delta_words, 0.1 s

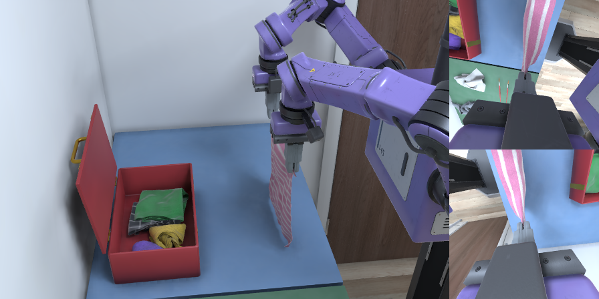R 110 623 1063, 3 100 1, -99 3 -10, 2. L 134 624 840, 0 100 0, 99 0 10, 2. Base. Camera 890, -1 57 82, 100 2 0

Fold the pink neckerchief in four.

R left 6 down 14 away 3 tipleft 3 close 1 L left 7 down 14 near 3 tipnear 1 tipleft 1 close 1 B500500500
